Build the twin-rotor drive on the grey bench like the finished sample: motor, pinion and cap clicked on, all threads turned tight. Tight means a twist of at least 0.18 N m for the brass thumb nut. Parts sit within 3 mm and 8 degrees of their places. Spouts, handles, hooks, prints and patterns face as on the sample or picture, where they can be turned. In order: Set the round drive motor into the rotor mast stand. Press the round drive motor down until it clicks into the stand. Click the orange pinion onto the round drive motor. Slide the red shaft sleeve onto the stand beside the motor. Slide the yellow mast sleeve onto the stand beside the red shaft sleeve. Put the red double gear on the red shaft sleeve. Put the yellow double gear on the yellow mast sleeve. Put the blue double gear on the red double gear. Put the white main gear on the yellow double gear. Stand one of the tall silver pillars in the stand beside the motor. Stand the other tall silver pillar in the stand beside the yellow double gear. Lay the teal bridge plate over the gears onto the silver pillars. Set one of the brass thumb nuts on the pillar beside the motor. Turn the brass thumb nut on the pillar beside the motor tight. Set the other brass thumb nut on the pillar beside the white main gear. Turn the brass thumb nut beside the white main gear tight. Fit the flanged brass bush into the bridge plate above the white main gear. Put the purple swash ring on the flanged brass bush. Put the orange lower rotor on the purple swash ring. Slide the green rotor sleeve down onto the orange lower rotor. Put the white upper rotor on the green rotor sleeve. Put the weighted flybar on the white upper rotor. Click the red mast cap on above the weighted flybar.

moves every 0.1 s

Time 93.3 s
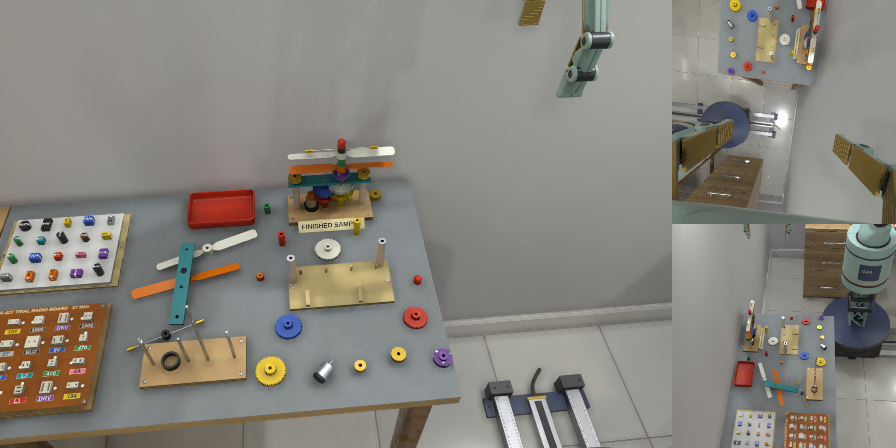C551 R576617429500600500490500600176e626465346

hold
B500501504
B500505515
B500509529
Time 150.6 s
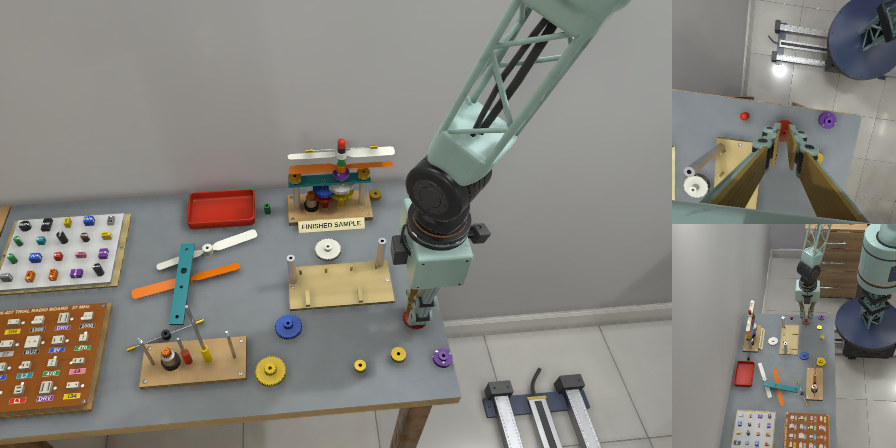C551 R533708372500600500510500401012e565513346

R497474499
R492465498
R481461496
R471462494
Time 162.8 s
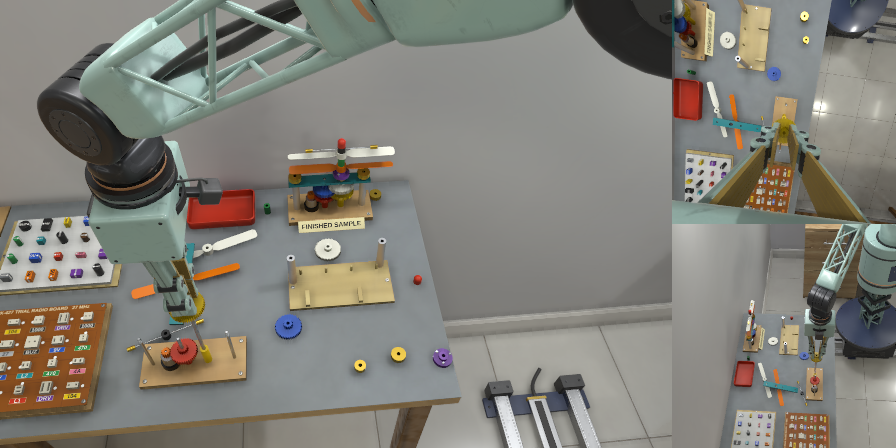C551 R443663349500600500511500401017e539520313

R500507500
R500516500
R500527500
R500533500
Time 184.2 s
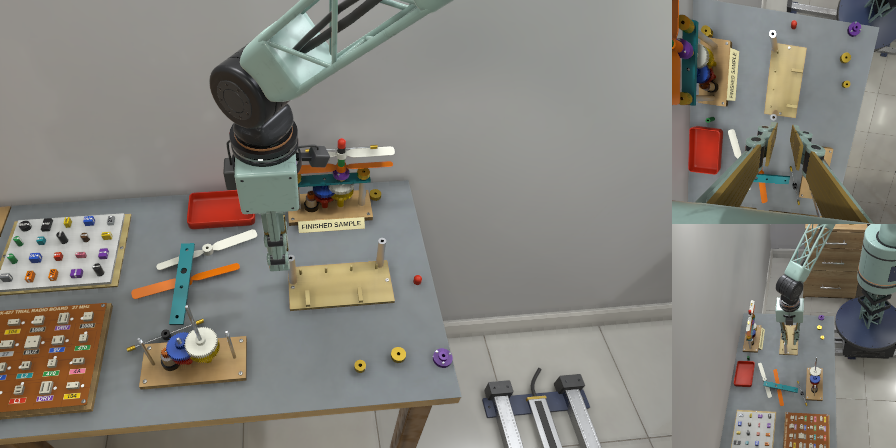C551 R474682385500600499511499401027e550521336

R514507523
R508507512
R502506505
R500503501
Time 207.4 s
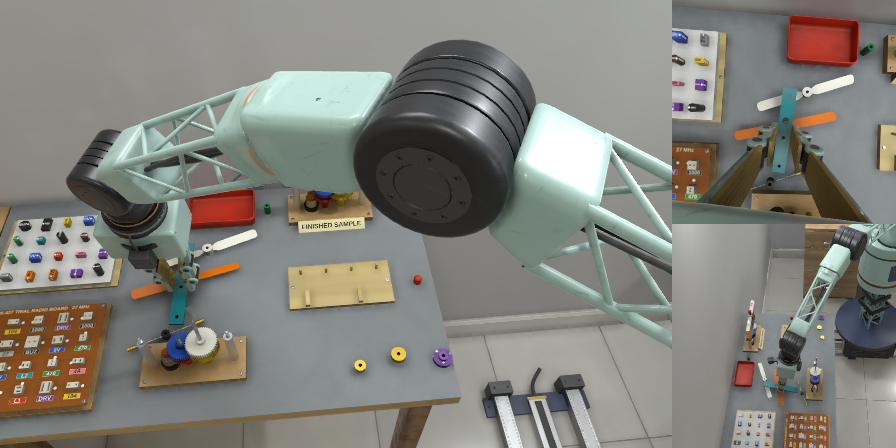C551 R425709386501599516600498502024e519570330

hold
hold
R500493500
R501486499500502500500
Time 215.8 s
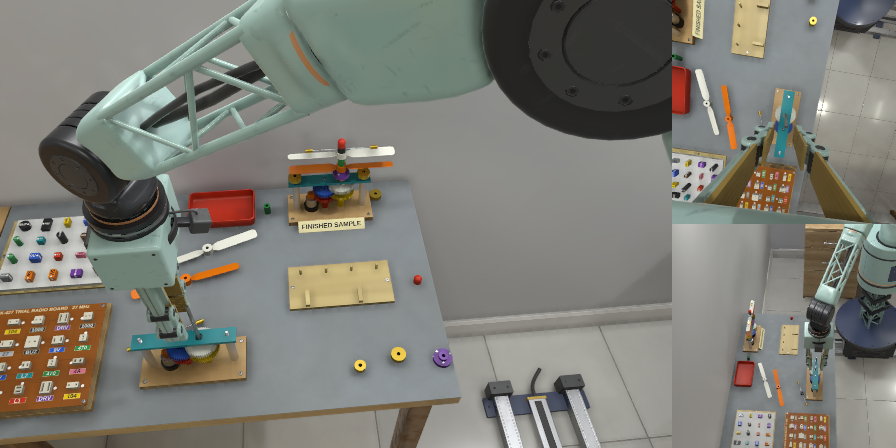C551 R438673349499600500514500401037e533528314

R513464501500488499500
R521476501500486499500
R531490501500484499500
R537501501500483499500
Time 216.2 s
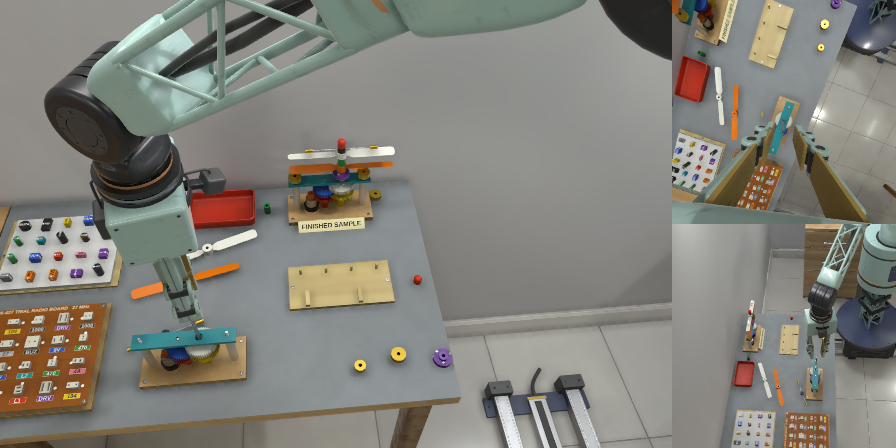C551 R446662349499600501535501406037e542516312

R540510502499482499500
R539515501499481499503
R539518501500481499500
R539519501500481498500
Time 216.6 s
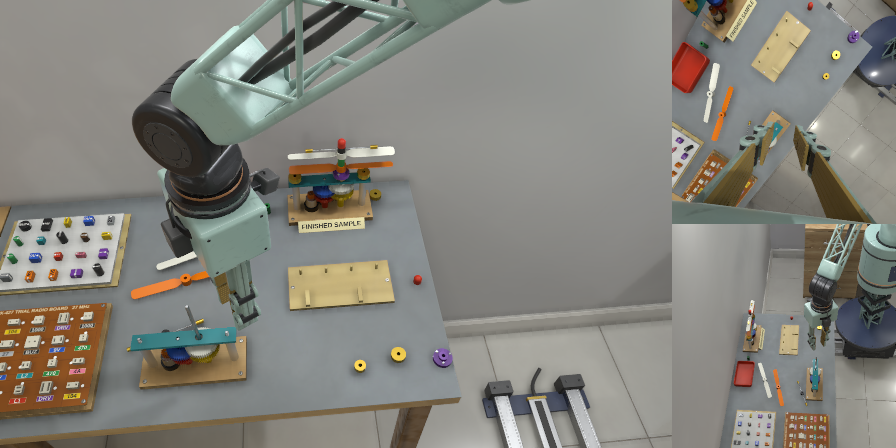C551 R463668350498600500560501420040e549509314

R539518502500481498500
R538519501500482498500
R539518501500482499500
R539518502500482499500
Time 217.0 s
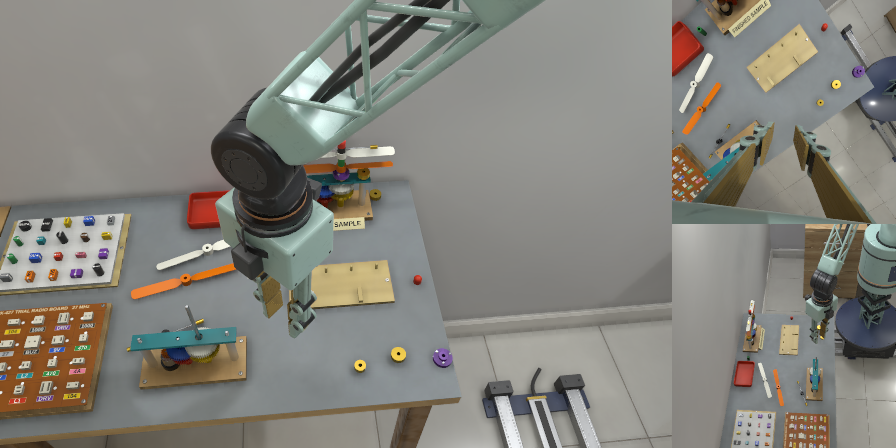C551 R481676351498600500580501440040e554505317

R539519501500482498500
R538519501500481498500
R539518501500481498500
R539518502500482499500
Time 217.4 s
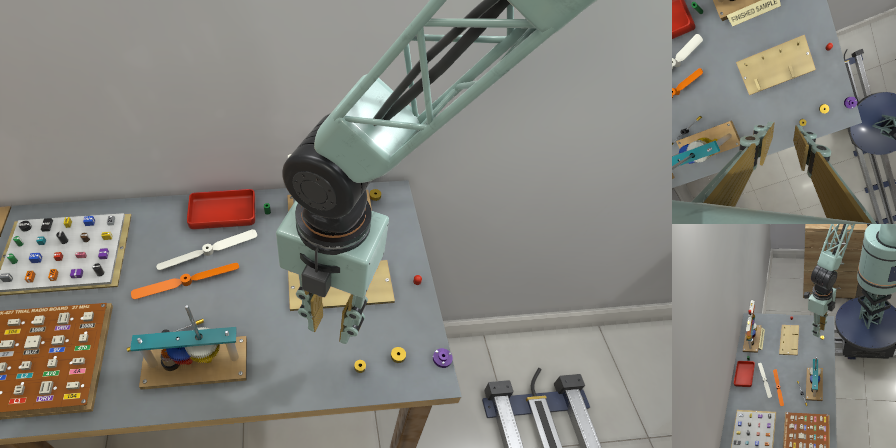C551 R498684352499600500594501466040e558503320

R538519501500482499500
R538519501500481499500
R537520501500481498500
R535521502500483498500
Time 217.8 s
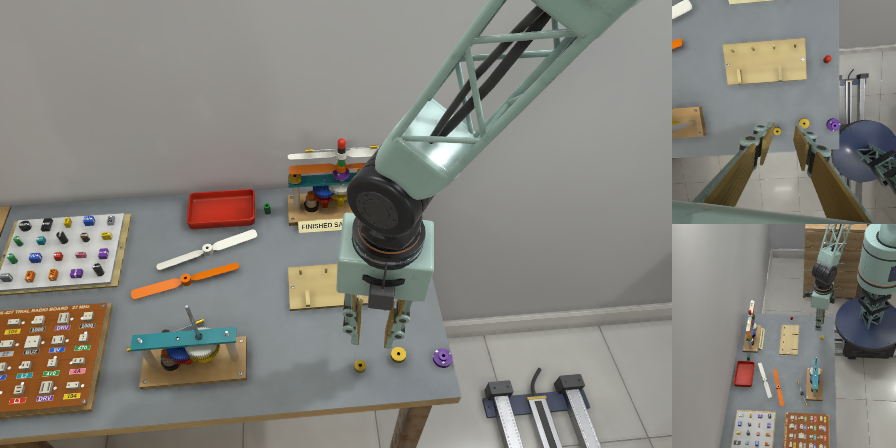C551 R514693352499600500600501494040e561503325

R529521501500485499500
R522518500500489499500
R513513500500494499500
R505509500
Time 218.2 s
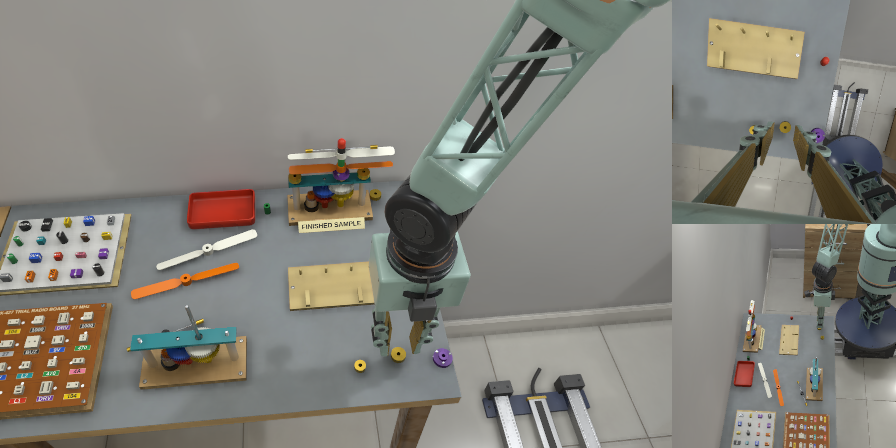C551 R524701353499600500599501511040e561506330

R501504500
hold
R500500500
hold
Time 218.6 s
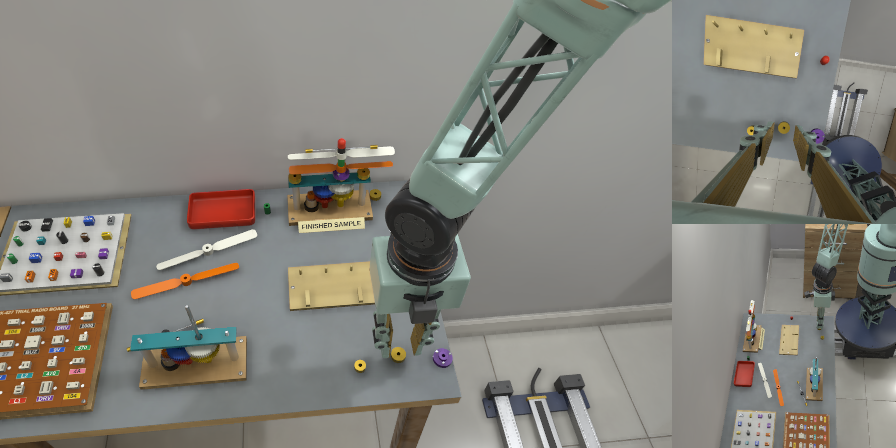C551 R525702353499600500599501511040e560507331

R500501500
R500507500
R500513500
R500517500
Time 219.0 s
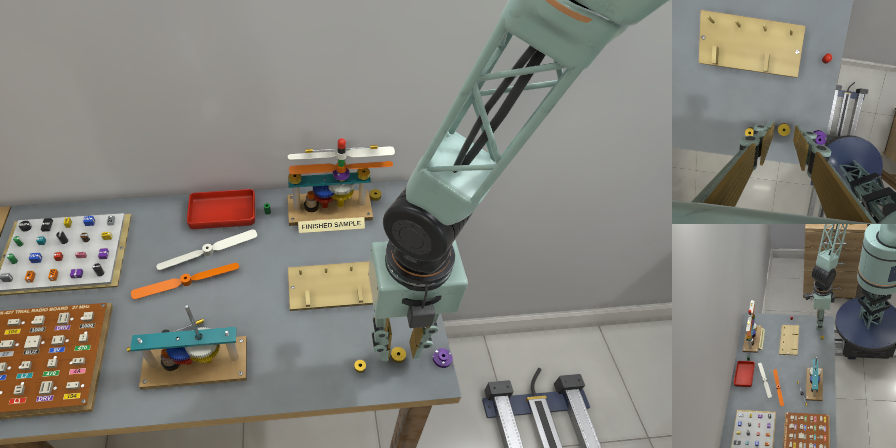C551 R525706353500600500599500511040e558509332

R500515500
R500511500
R500507500
hold
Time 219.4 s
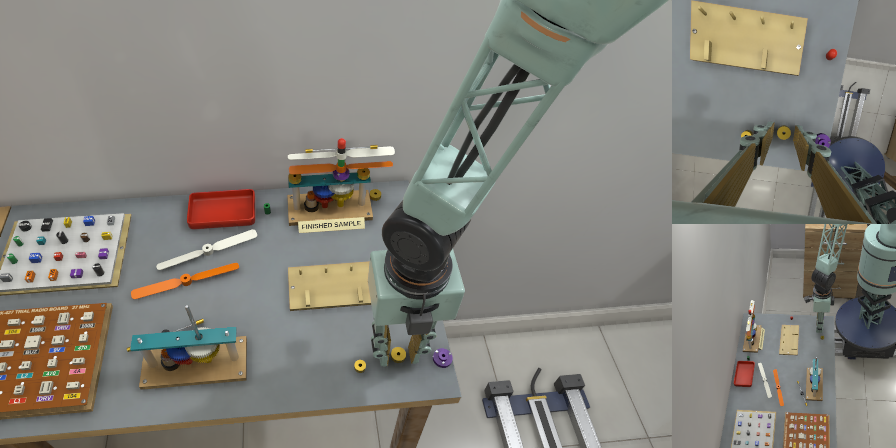C551 R525710353500600500599500511040e555513334

hold
hold
R500500500500500500460
hold
hold
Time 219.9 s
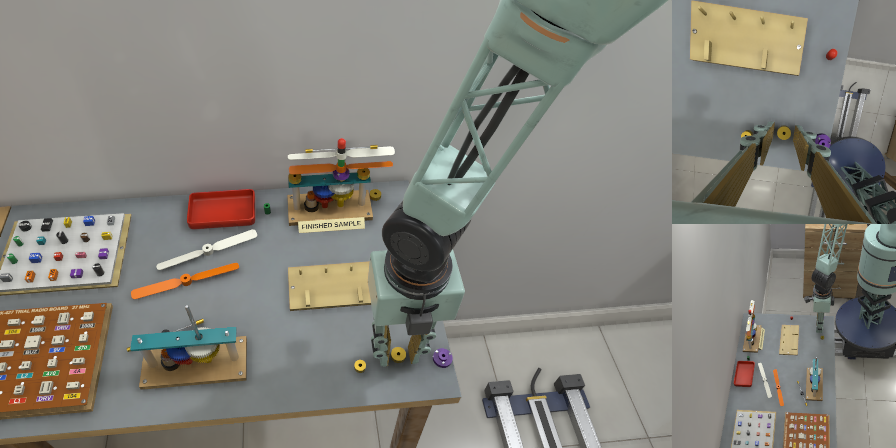C551 R525710353500600500599500511035e555513334

hold
hold
hold
hold
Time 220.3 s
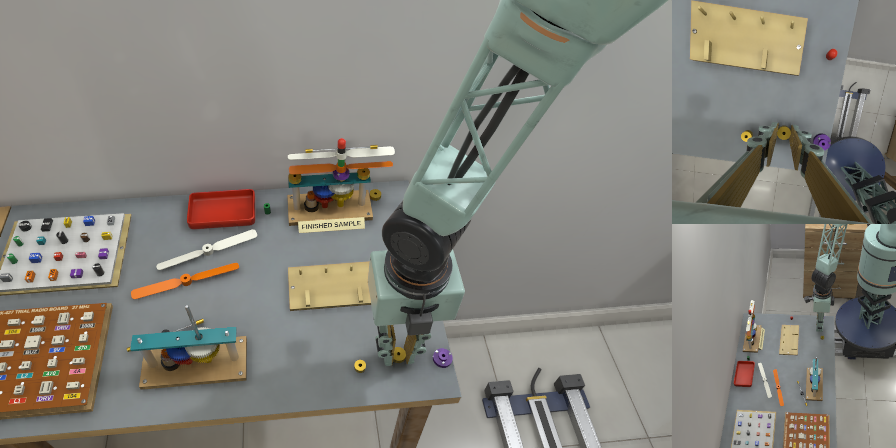C551 R524710353500600500599500511024e555513334

hold
hold
hold
R500494500
R500485500
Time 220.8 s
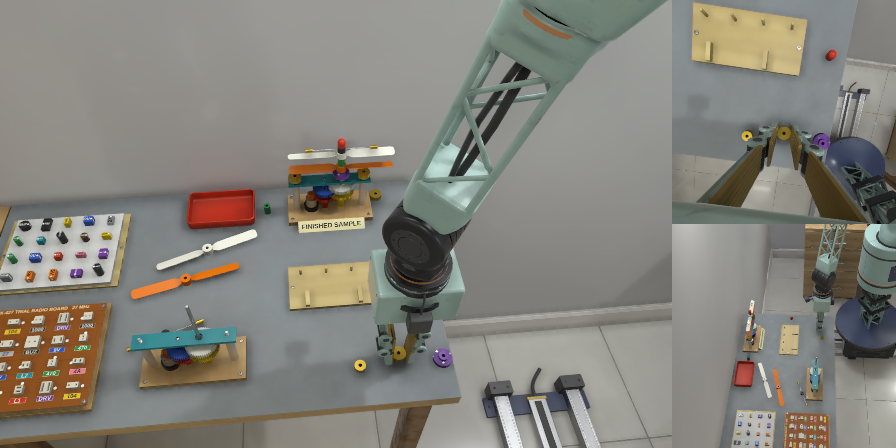C551 R524709353500600500599500511024e556513333

R500471500
R500461500
R500452500
R499448500
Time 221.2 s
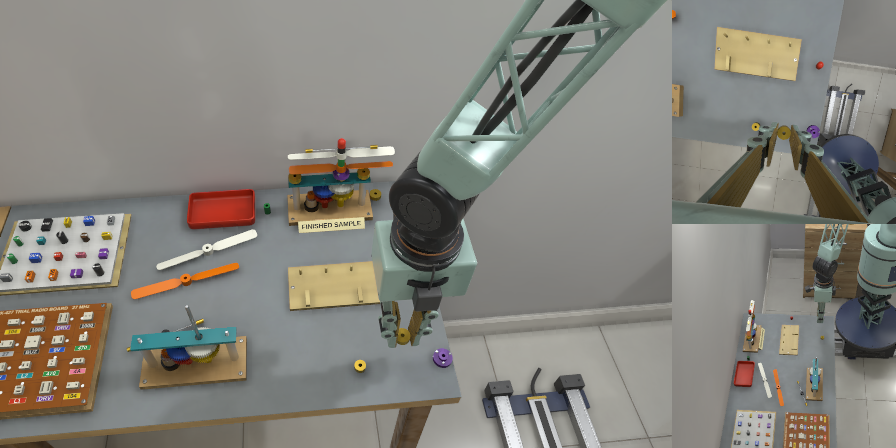C551 R524690353499600500599501511024e565500327

R499448500500497499500
R497451500499493499500
R493459500499487499500
R488467500499483499500
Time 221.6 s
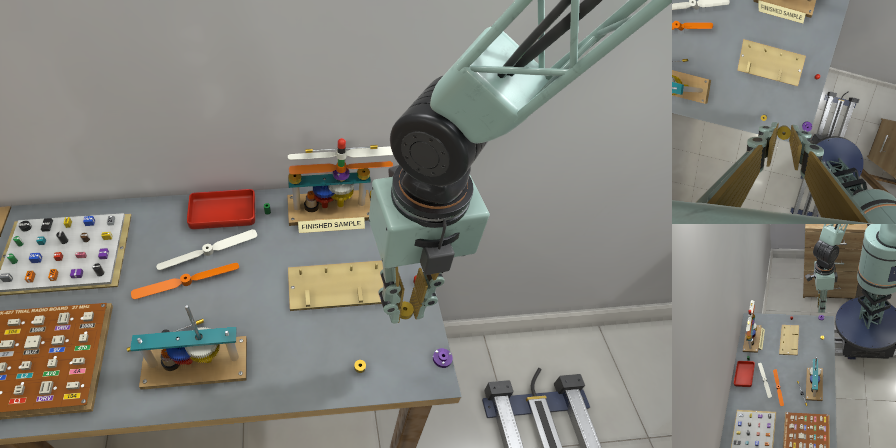C551 R523670353499600500597501525024e577488319

R480474499500482499500
R475479499500481499500
R471485499500481500500
R469489499500481500500
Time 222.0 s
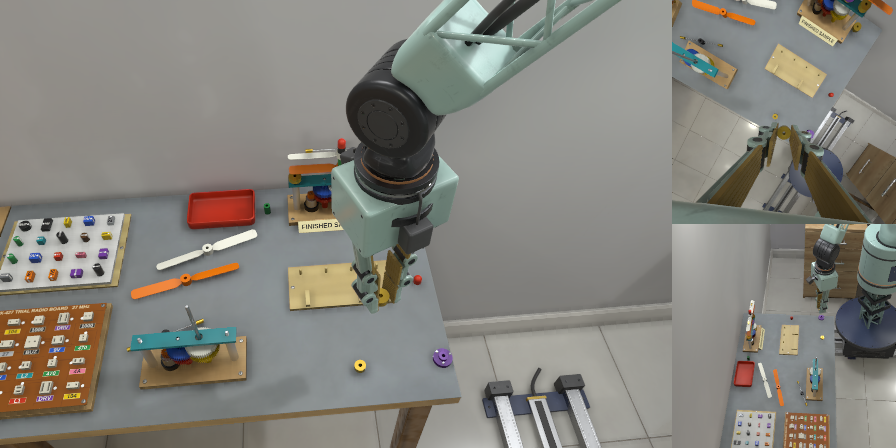C551 R512662352501600500586499551024e577486315

R467494498500481501500
R466497499500481501500
R467499499500482501500
R467500498500482501500
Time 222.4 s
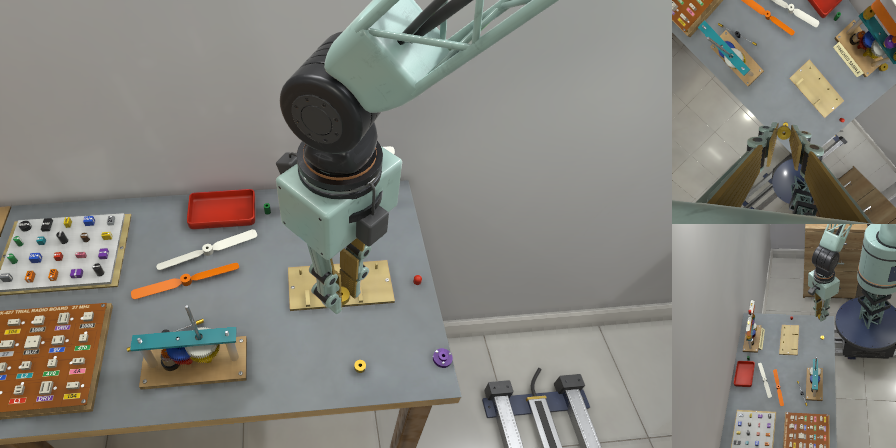C551 R497660351502600500568499574024e570490314

R467500499500482502500
R466500499500481502500
R467500498500481502500
R467500498500482501500
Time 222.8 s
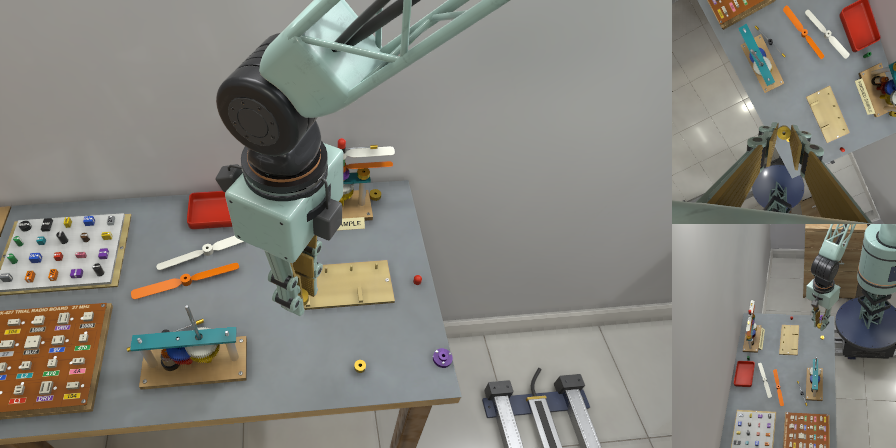C551 R482660350501600500544499590024e562496313

R467499499500482501500
R466500499500482502500
R467500499500481502500
R467500498500481501500
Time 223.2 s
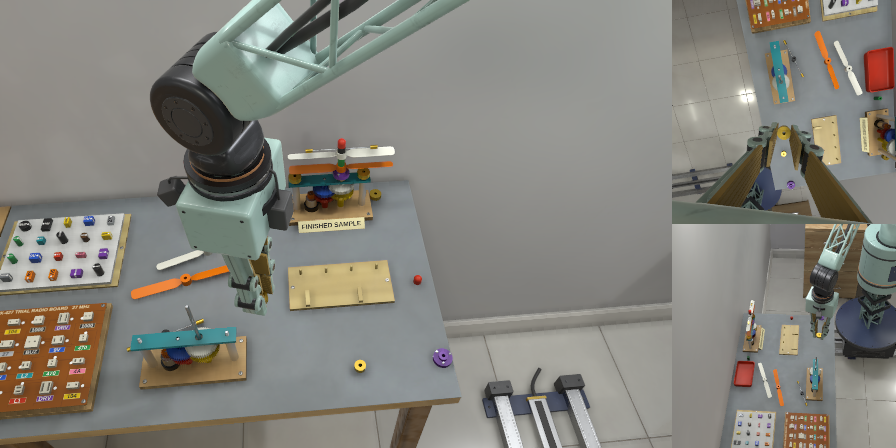C551 R468660350501600500516500599024e554503313

R467500498500482501500
R467501498500482501500
R467500499500482502500
R467500499500482502500
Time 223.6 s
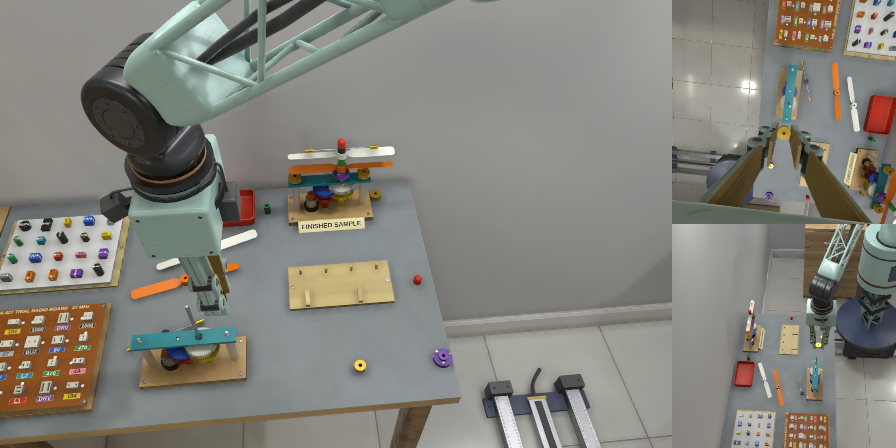C551 R453660349502600500488501599024e546511312

R467500498500481502500
R467500498500481502500
R466500499500482501500
R466502499500482501500
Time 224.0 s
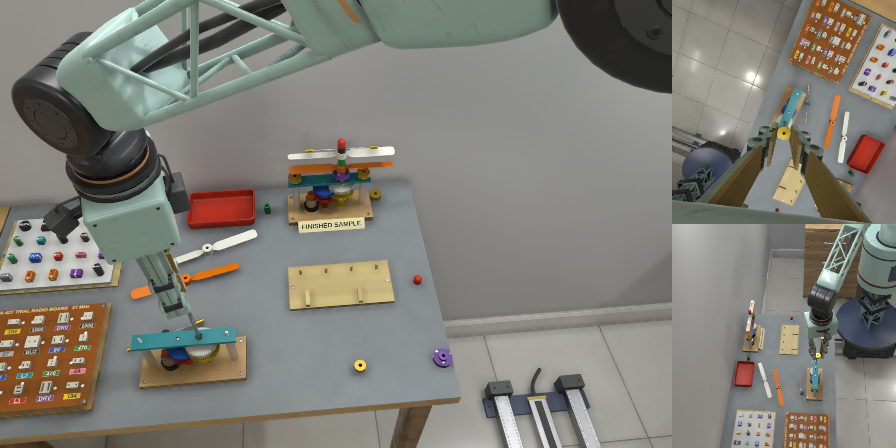C551 R439659348502600499460501592024e538521312

R467506499500482502500
R469510498501482502500
R471515498501481502500
R474521499500481502500
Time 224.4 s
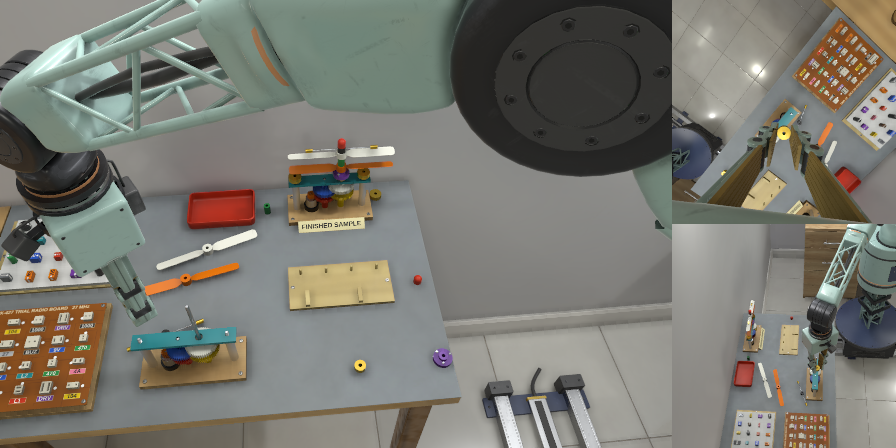C551 R425664347502600500436501576024e529534312

R480526500500482502500
R486530500500483502500
R492534500500488502500
R497536500500494501500
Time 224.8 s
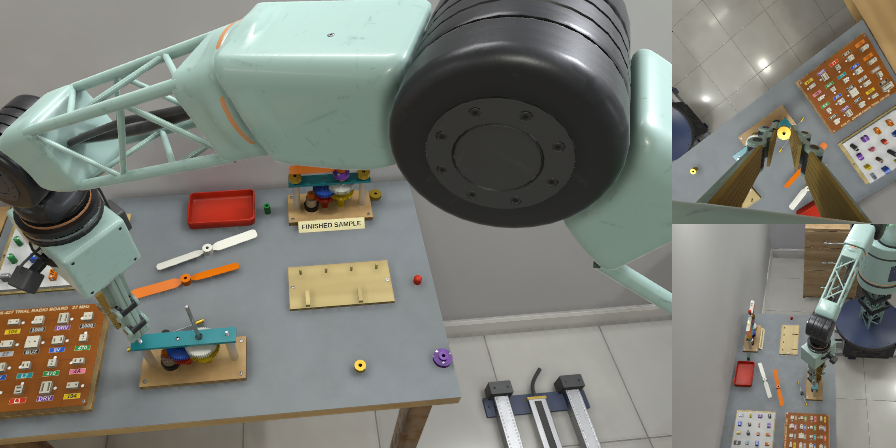C551 R420678347501600500421501561024e522546313

R500530500
R500520500501499501500
R501510501
R500505500
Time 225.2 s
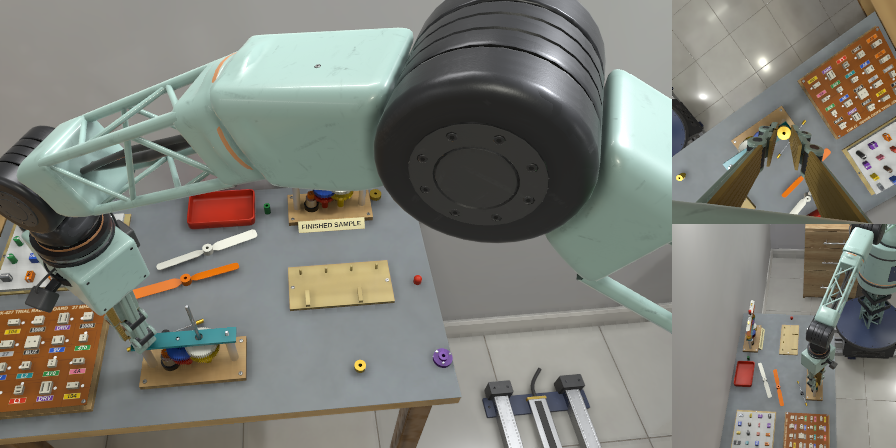C551 R420686347500600500420500560024e521550313

R500503500
hold
hold
R500502500500517500500
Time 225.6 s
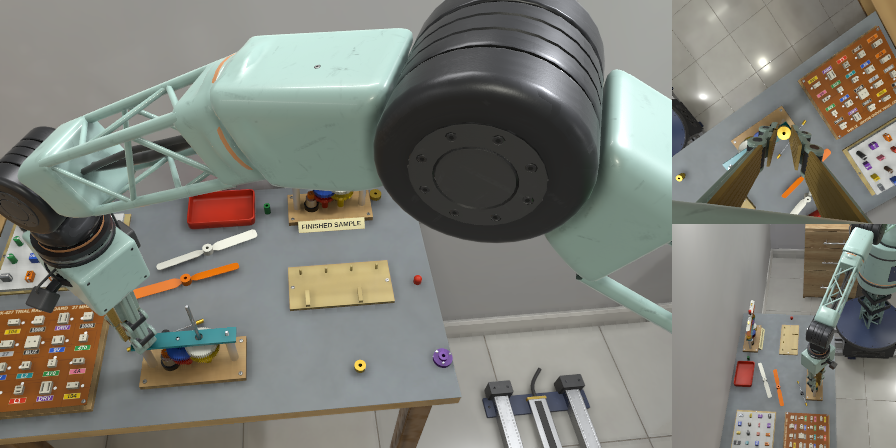C551 R420686347500600500421500562024e520550313

R500502500500534500500
R500502500500540500500
R500501500500540500500
R500501500500540500510
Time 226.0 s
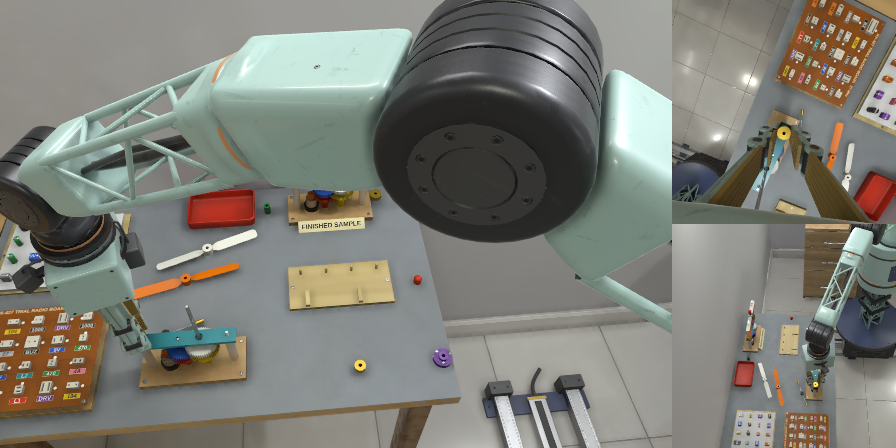C551 R420686347501600500470500595024e520550313

R500501500500530501506
R500501500500514501500
R500501500500503500500
hold
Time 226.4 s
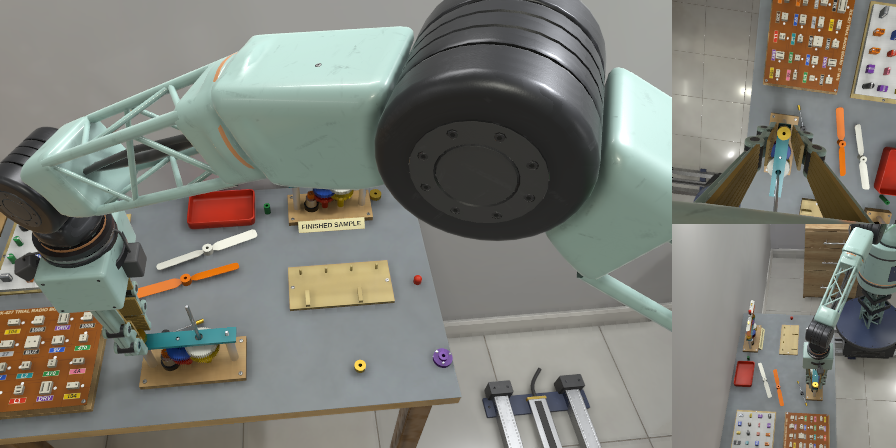C551 R420686347500600500490500599030e521550313

R500500498
R501500495
R506500495
R515500498
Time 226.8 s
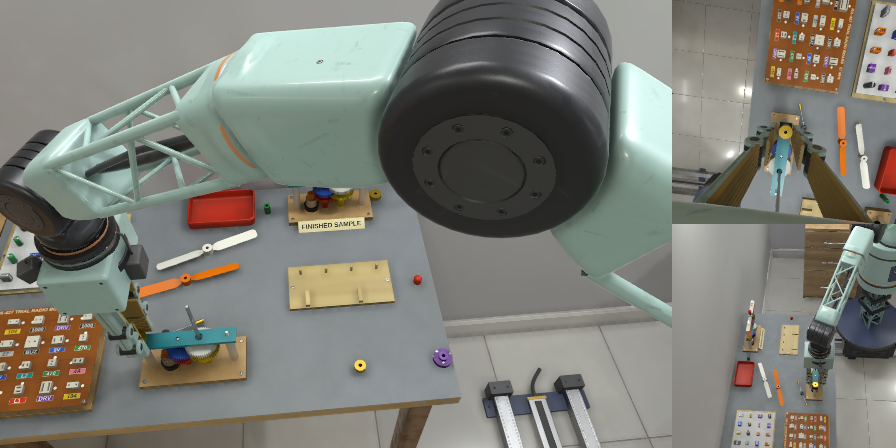C551 R422686346500600500489500599031e521548313

R516500502
R508500508
R490500508
R470500503
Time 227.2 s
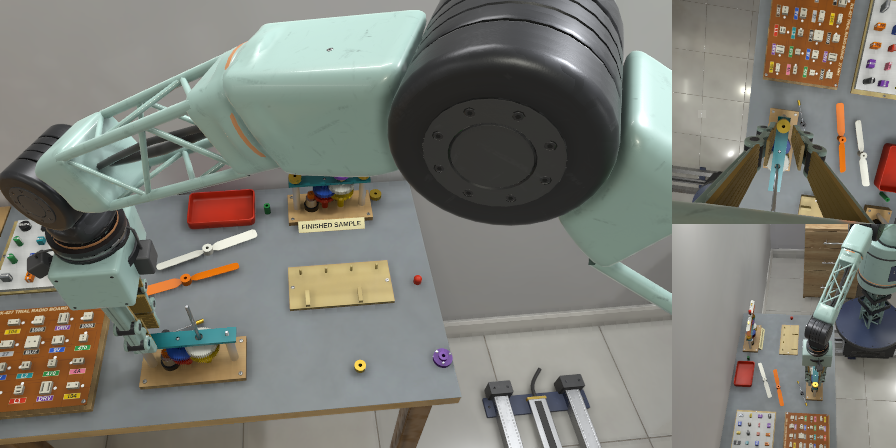C551 R421686348500600499489501599031e522547314

R469500496
R485500491
R509499492
R528500497
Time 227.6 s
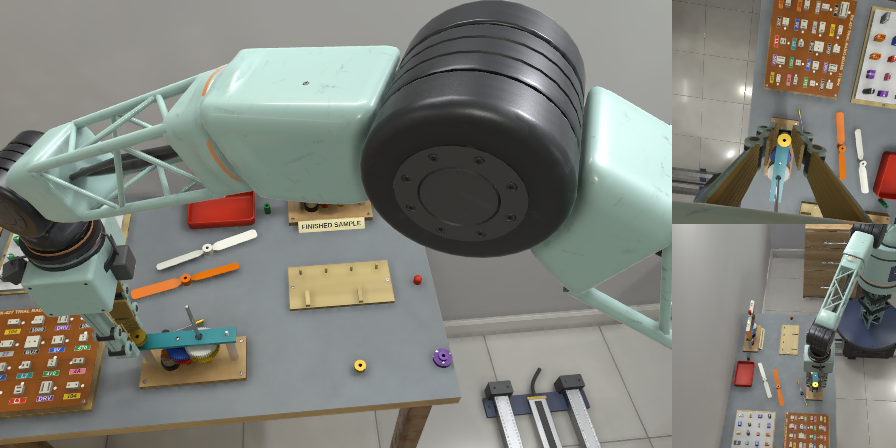C551 R419687346500600500489500599031e519553313

R531500503
R515499508
R491499508
R471500503
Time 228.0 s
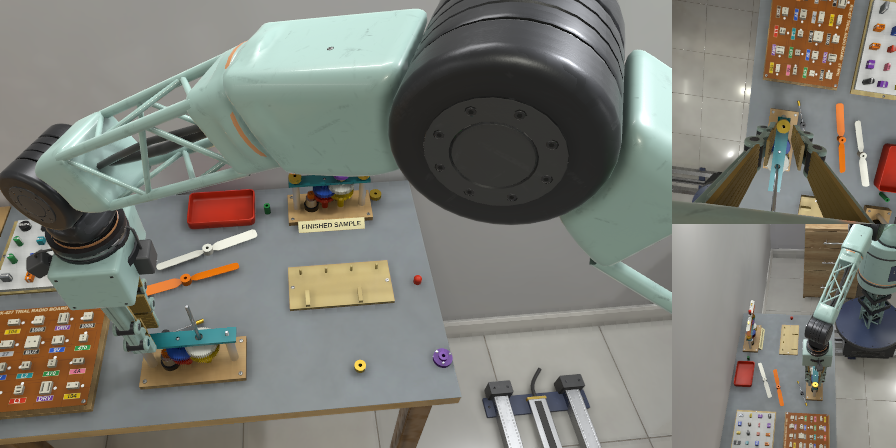C551 R421686348500600499489501599031e522547314

R470501496
R485501491
R509500492
R529500497
